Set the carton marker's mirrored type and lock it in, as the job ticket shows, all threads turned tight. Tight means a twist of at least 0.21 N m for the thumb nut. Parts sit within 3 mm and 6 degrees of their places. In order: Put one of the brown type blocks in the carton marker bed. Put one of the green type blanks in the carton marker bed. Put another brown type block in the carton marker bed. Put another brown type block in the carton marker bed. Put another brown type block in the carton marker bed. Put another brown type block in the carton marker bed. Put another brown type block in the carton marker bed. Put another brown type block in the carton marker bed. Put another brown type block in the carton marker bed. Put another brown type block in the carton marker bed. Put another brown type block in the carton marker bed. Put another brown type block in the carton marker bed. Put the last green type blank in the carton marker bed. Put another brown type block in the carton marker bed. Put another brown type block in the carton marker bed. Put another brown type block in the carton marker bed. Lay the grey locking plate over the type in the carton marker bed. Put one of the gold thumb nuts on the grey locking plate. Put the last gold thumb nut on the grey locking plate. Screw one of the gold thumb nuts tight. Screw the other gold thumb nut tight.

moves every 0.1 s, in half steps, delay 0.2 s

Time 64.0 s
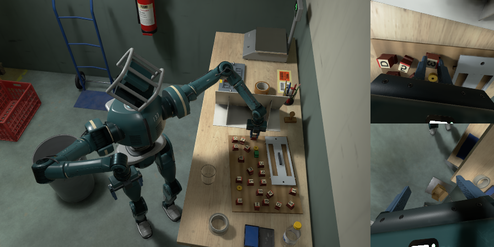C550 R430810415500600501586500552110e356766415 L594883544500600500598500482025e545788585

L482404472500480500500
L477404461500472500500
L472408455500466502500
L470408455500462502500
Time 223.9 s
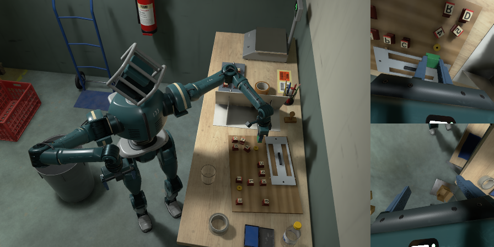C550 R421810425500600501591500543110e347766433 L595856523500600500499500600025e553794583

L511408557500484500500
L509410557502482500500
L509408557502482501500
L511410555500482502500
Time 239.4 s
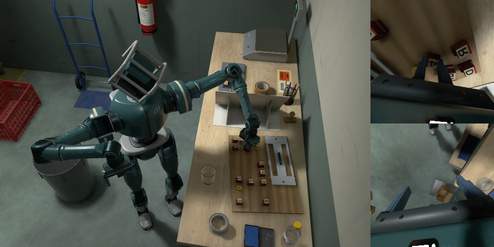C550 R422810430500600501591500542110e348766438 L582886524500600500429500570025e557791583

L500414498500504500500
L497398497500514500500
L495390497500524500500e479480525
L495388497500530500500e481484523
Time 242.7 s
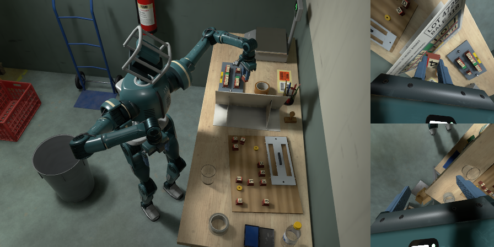C550 R459810458499600500572500569110e387766442 L578811594500600499459501591025e531778648

hold
hold
hold
L499506506500506500500
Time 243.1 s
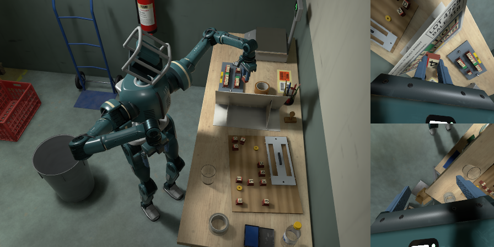C550 R459810457499600500573500569110e386766441 L578811593500600500460500592025e532778647

L500514518500512500500e481486508
L503522534500522500500e467476515
L502528544500530500500
L503534552500536500500
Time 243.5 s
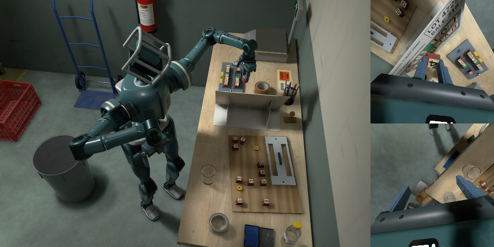C550 R459810457499600501573500569110e387766441 L579812594500600500463500593025e530777648

L503538554500538500500
L505538557500538500500
L505538557502538498500
L503538554502538498500
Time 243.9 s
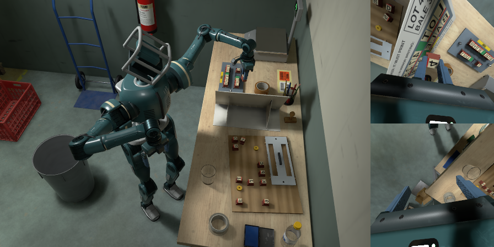C550 R459810457500600501573500569110e387766442 L579819605500600499487501599025e522775652

L503536554500538500500
L503536556500538500500
L505538557500538500500
L503538554502540500500
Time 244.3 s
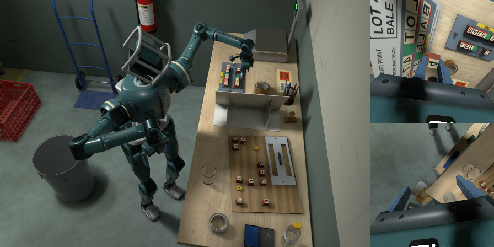C550 R459810457500600501573500569110e387766441 L580827616500600500514500599025e516775656

L503538554502540500500
L503538556500538500500
L505536557500538500500
L505536557500538500500
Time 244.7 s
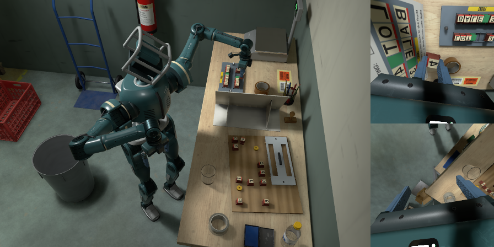C550 R459810457500600501573500569110e387766441 L581835628500600500541500591025e512777658

L503538554500538500500
L503538554500538498500
L503538556502538498500
L503536554502538500500
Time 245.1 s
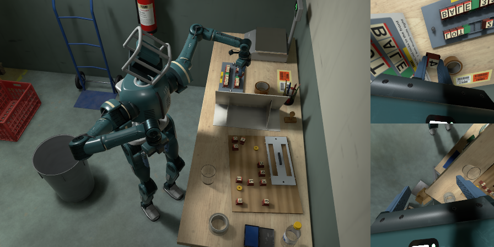C550 R459810457500600501573500569110e387766442 L581843640500600499564501577025e510779659

L505538555500540500500
L505538555500540500500
L503538554500538500500
L503536554500538500500
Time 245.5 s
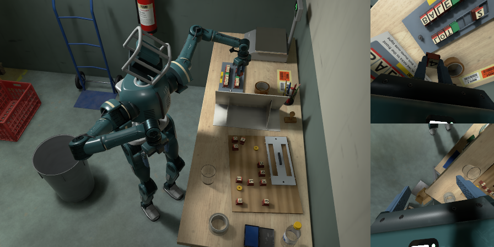C550 R459810457500600501573500569110e387766442 L582851651500600500583500556025e509781660

L503536554500538500500
L505536557502538498500
L505536557502538498500
L503536556502540500500
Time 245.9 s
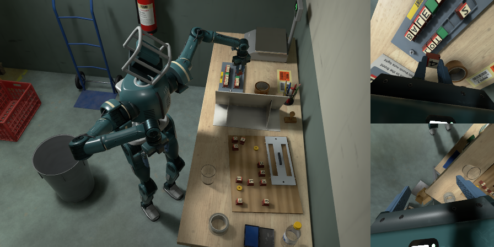C550 R459810457500600501573500569110e387766441 L583858661500600499594501535025e511785661

L503536556500540500500
L503534552500536500500
L504530549500532500500
L503524536502526500500
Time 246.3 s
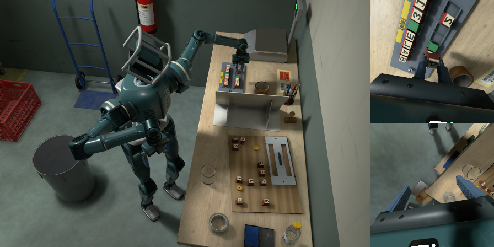C550 R459810457500600501573500569110e387766441 L583867675500600500600500504025e513790661

L502516526500518498500
L501510512500510500500
L500508504
hold
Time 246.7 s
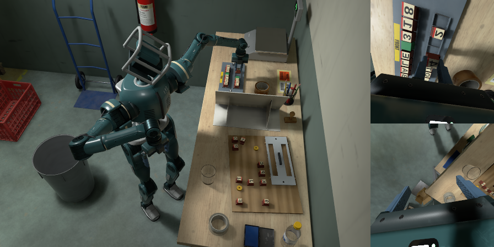C550 R459810457500600501573500569110e387766442 L584872683500600500599500485025e516794660

hold
hold
hold
L500516500
L502534500
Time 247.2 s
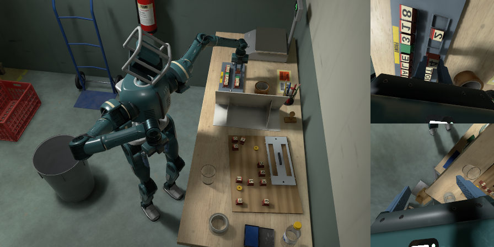C550 R459810457500600500573500569110e387766442 L584873683500600500599500483025e517795659

L502544498
L502544498
L500536500502500498500
L500526500
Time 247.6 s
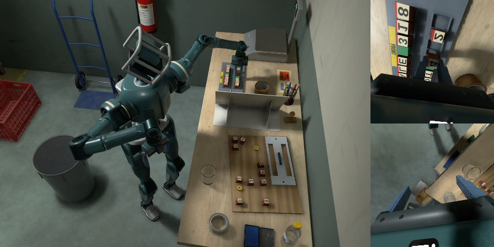C550 R459810457500600500573500569110e387766442 L584879683499600500599500483025e519797659

L500514500
hold
hold
hold
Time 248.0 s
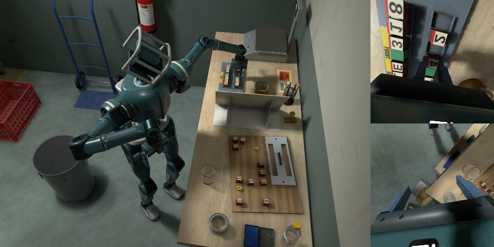C550 R459810457500600500573500569110e387766442 L584884683500600501599500483025e520799658

L500502500500500500511
hold
hold
hold
L500490500
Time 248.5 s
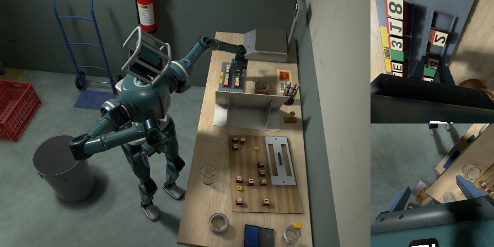C550 R459810457500600500573500569110e387766441 L584885683500600501599500483036e520799658

L500474500
L502450498500498500500
L507424491500494500500
L520412476500486500503
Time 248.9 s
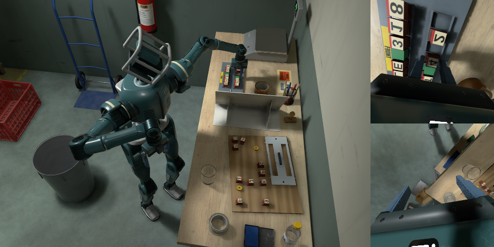C550 R459810457499600500573500569110e387766442 L584883683500600501599500483036e520798658

L540418455500476500500
L556428439498466500500
L560438433498462502500
L558440429500460500500
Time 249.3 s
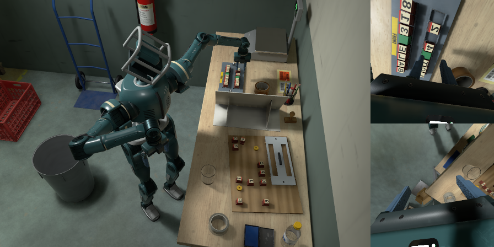C550 R458810457500600500573500569110e387766442 L589866678500600501600500493039e519792659

L553440424500460500500
L543442419500460500500
L533446417500462500500
L526446410500462500500
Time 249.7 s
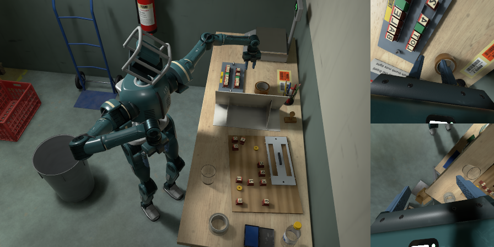C550 R459810457499600500573500569110e387766442 L601853664500600501598500521039e526791654

L520448409500460500500
L514450405498460500500
L508450402498460500500
L504452402500460500500
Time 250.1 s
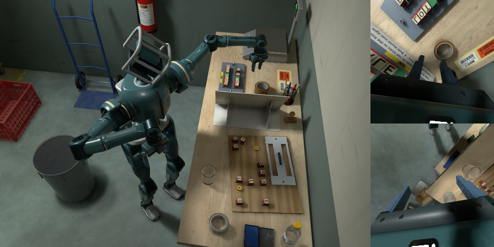C550 R459810457499600500573500569110e387766442 L607841645500600501588500547039e532791650

L501452398500460500500
L499454396500462500500
L497454397498462500500
L495462413498466500500
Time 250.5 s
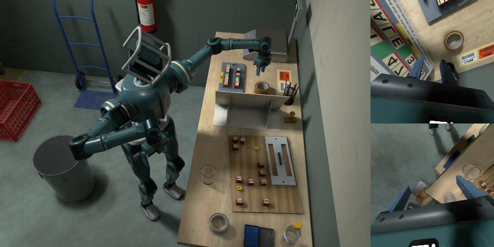C550 R459810457499600500573500569110e387766442 L608831625500600501571499570039e538794645

L495474441500476500500
L497486464500486500500
L496490472500490500500
Re500502500 L496490472500490500500e509496489
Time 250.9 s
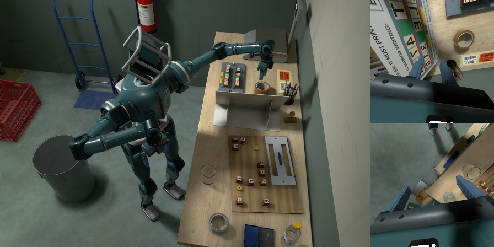C550 R459810457499600500573500569110e387766442 L607823607500600501553499585039e546798638

L498490472500490500500e507490487
Re500500500 L499488470498490500500e507486489
L495488461500486500500e510486483
L491480437500476500500e516484473
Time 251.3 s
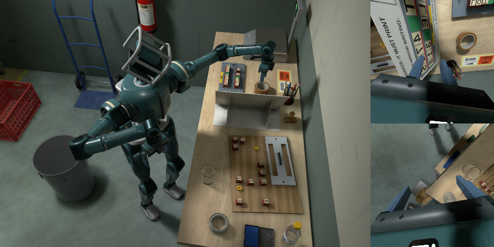C550 R459810457499600500573500569110e387766441 L607821601500600501547499588039e548798635

L488478411500466500500e524480460
L483482398498462500500e528480452
L481490398498460500500e524484454
L480496402500460500500
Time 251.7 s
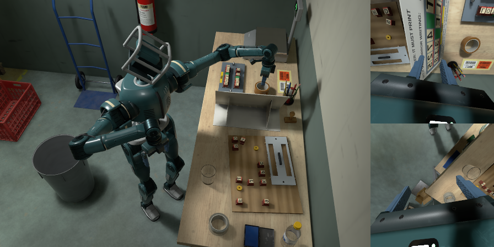C550 R459810457500600500573500569110e387766441 L605817589500600501532499595039e551794630

L478502402500460500500
L476510404498460500500
L474516405498462500500
L474520407498460500500
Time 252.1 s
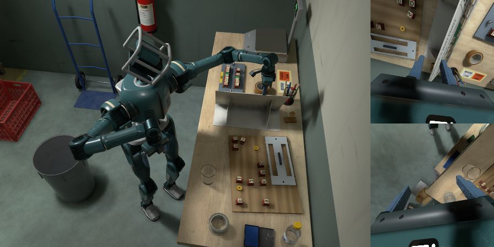C550 R459810457499600500573500569110e387766441 L601816568500600501503499600039e556791619

L472526407500460500500
L472532409500460500500e512496449
L470538409498462500500
L468542411498462500500
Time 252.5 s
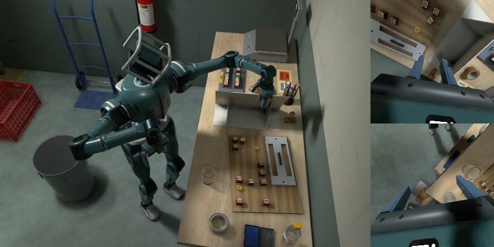C550 R459810457499600500573500569110e387766441 L596820548500600501475500597039e560791608

L465548413498460502500
L465552413500460500500
L465556415500460500500
L463560415498460500500
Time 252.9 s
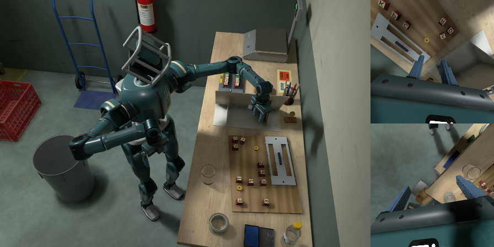C550 R459810457499600500573500569110e387766441 L590828531500600500453500588039e562792597

L463562417498460500500e500518434
L463564416498462500500e494516431
L461564416498462500500
L461566414500460500500
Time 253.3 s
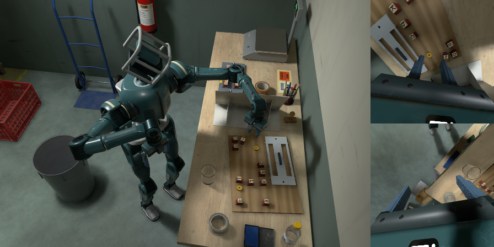C550 R459810457499600500573500569110e387766441 L581841511500600500427500568039e563796583

L463560415500460500500
L463564416500462500500
L463562417498462500500
L463560420498464500500
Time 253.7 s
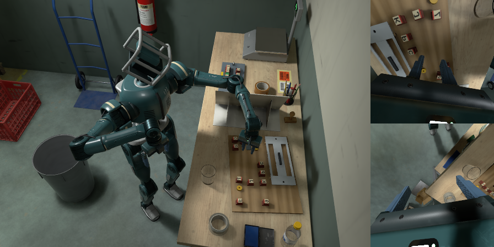C550 R459810457499600500573500569110e387767442 L574855493500600501411500545039e560801567

L468554429498468500500e462520432
L475542446500474500500
L485526465500484498500
L493516483498492498500
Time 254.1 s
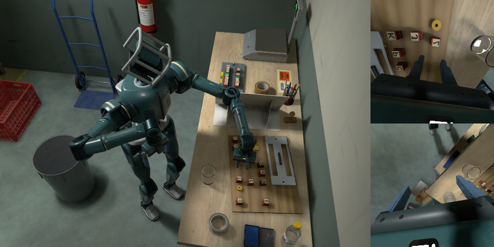C550 R459810457499600500573500569110e387767442 L566867477500600500402500520039e552807550

L498508496498498500500
L502504502
hold
hold
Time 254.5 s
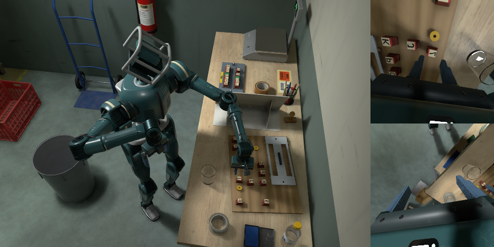C550 R459810457499600500573500569110e387766441 L564871472500600500401500512039e549808545

L500518500
L500538500
L500556498
L500560496
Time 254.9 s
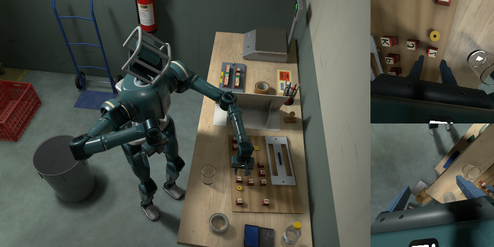C550 R459810457500600500573500569110e387766441 L564873472500600500401500513039e549809545

L500550498
L500534500
L500516500
hold
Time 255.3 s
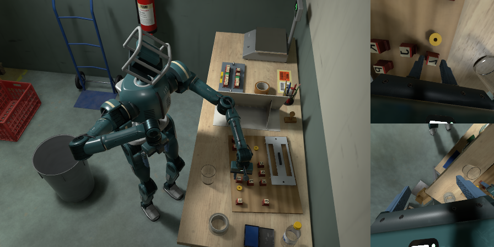C550 R459810457500600500573500569110e387766441 L564884472500600500401500513039e546815543

hold
L500500500500500500461
hold
hold
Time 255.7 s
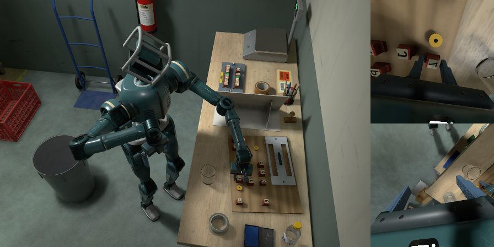C550 R459810457500600500573500569110e387766441 L564886472500600500401500513039e546816543

hold
hold
hold
hold
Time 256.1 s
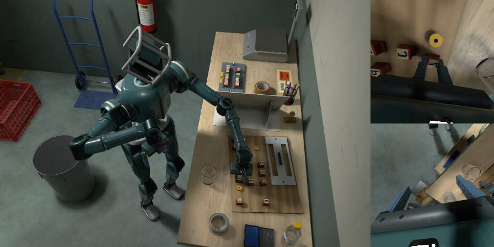C550 R459810457500600500573500569110e387766441 L564886472500600500401500513025e546816543

hold
L500500498
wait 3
L500482500
L502460500
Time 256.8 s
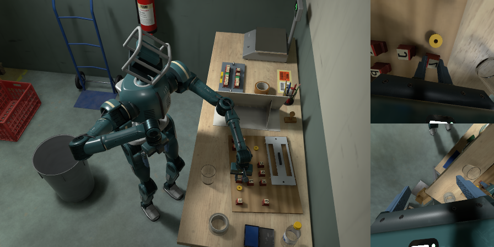C550 R459810457500600500573500569110e387766441 L564886472500600500401500513025e546816543

L504428504500502500500
L509410515500506500500e526452520
L523406534500518500500e535448539
L535412557500528500500e541454558
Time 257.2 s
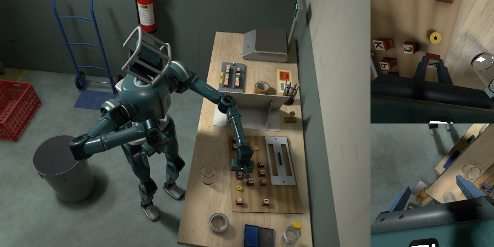C550 R459810457500600501573500569110e387766441 L565876472500600500401500514025e548813544

L546422572500534500500e542462572
L549426579500538500500e538464574
L551432581502538500500e528470573
L549430579502538500500e522466568
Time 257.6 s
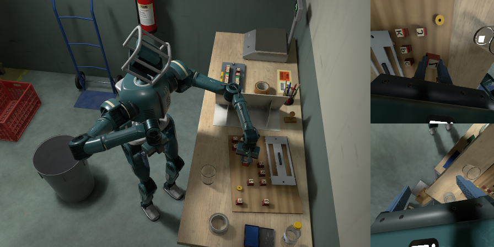C550 R459810457499600501573500569110e387766441 L572858484501600499406501534025e556803556

L551430579502538500500
L551430579502538500500
L551430579500540500500
L549434581500540500500
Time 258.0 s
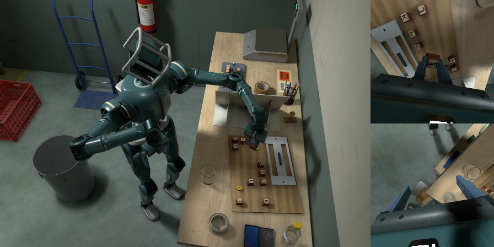C550 R459810457499600501573500569110e387767442 L583844501500600500419501558025e561796571

L551434583500538500500
L551434583502538500500
L551438585502540500500e498474550
L549442587502540500500e496472548
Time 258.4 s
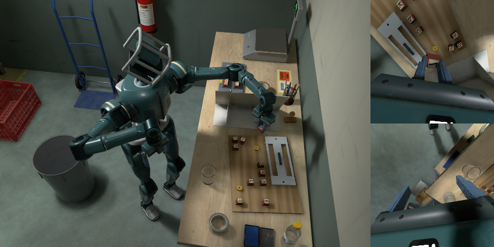C550 R459810457500600501573500569110e387767442 L593830518500600499438501578025e562792583

L548448593500540500500
L546454594500540500500
L546456596500542500500
L546462600502542500500
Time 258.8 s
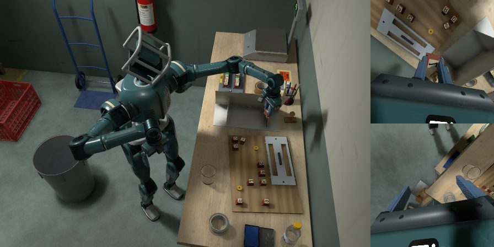C550 R459810457500600500573500569110e387766441 L602819534500600500459500591025e562787593

L543470604502540498500
L539480606502540498500
L537490608500540500500
L533502609500538500500
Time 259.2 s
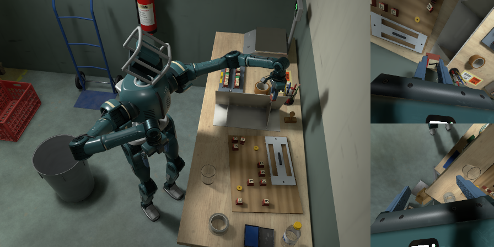C550 R459810457500600501573500569110e387766441 L612811558500600500491500600025e561785602

L527512611500538500500
L520520612502538498500e481512559
L510530611502538500500e479514562
L502536611502540500500
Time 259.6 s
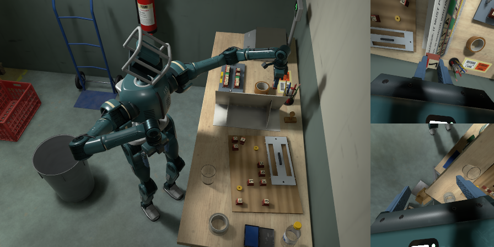C550 R459810457500600501573500569110e387766441 L618812581500600499519501598025e558787612

L496540610500540500500
L491544606500540500500
L485546603500540500500
L479550603500542500500
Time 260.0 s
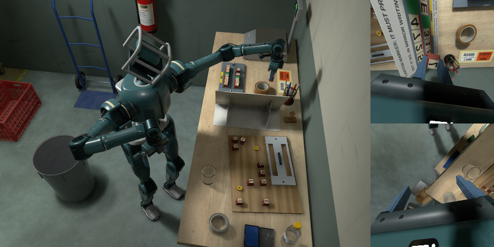C550 R459810457500600500573500569110e387766441 L619818601500600500542500591025e553791625

L473552602500540500500
L471554598502540500500
L468556596502540500500
L466556593500540500500e450528546
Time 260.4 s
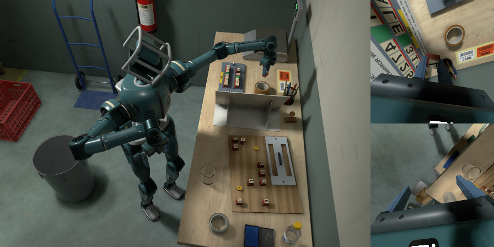C550 R459810457500600501573500569110e387766441 L614830626500600500569500572025e545797638

L462558593500540500500e446530545
L460560591500540500500e450528540
L460560591500540500500
L460560589500540500500
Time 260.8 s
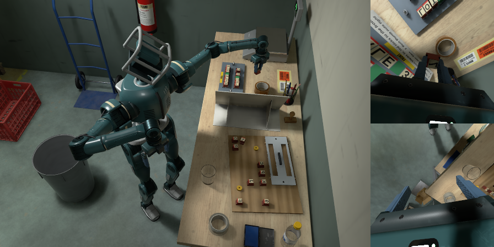C550 R459810457500600501573500569110e387766441 L606842645500600500587500549025e535803649

L458562591502540500500
L458562591502540500500
L458560589500540500500
L460560589500540500500
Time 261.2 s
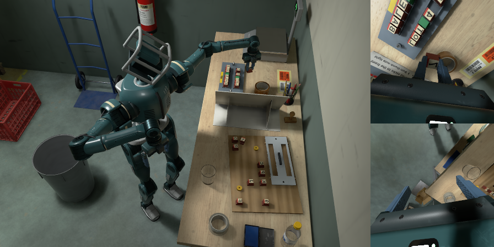C550 R459810457500600500573500569110e387766441 L598855664500600500597500522025e525807655

L461558585500538500500e477518508
L463554581500534500500e486522503
L473540562500528498500e490516501
L480528544502520500500
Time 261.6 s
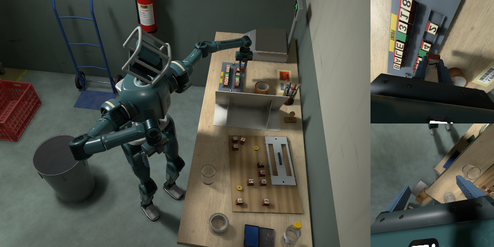C550 R459810457500600501573500569110e387766441 L590866680500600500600500498025e518809658

L490518521502510500500
L497510506
hold
hold
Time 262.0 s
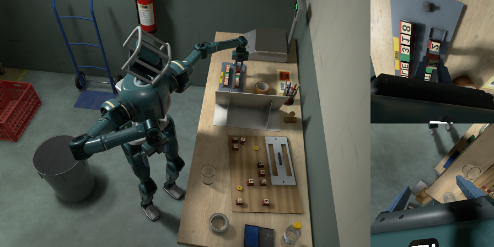C550 R459810457500600500573500569110e387766441 L585873690500600500599500483025e518812658

hold
L500516498
L502532498
L502544500
L502544500
